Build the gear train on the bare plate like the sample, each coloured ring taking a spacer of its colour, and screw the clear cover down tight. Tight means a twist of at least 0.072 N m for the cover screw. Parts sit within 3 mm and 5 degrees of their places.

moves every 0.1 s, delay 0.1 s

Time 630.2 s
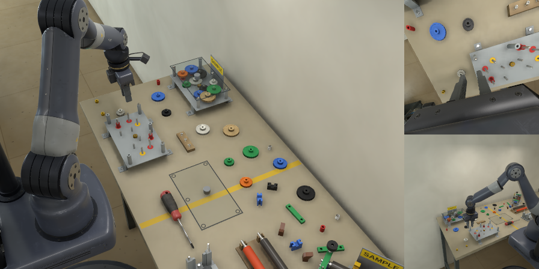C544 R437747552506600502545500410026e420634484

R520500545502500496500
R520503546503500496500
R520505546503500496500
R519507545502500496500
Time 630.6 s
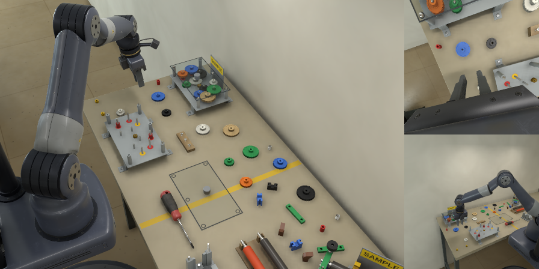C544 R446747573512599505544500410026e423645496

R518509544502500497500
R518514543503500496500
R518518540503500496500
R513521531503500496500
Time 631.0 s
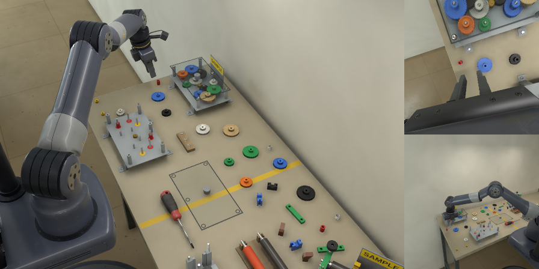C544 R454753592517598508544499410026e426664508

R509522520503499496500
R504517510
R501511503501500499500
R499504499
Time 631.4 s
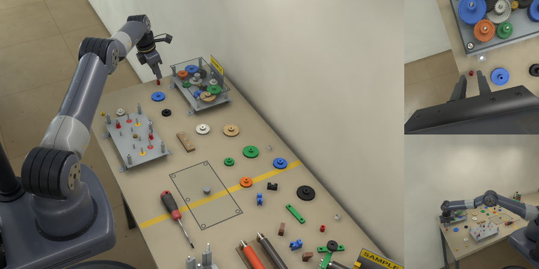C544 R458762600521597510545500411026e428680514

R499501499
hold
hold
R499505500
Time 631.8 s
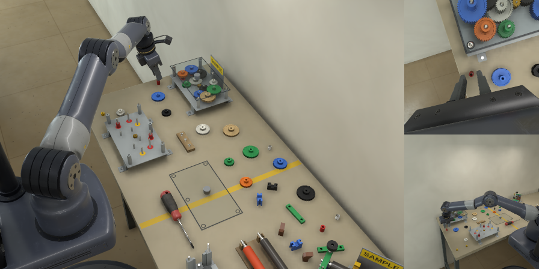C544 R457763600521597510544500410026e427681514

R498511500
R499513500
R500510500
R500507499
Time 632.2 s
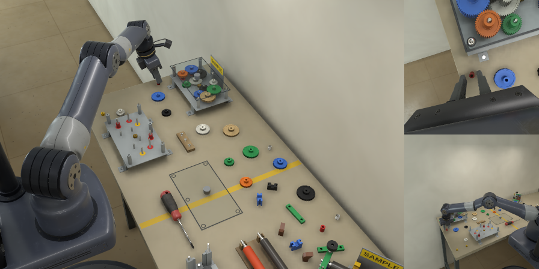C544 R457767601521597510545500410026e427684515

R500504498
hold
hold
R499499499501500500474
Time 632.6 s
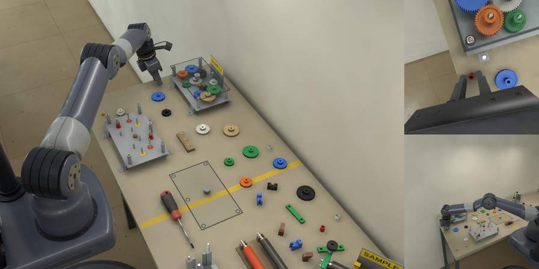C544 R457769600521597510544500410026e427686516

hold
hold
hold
hold
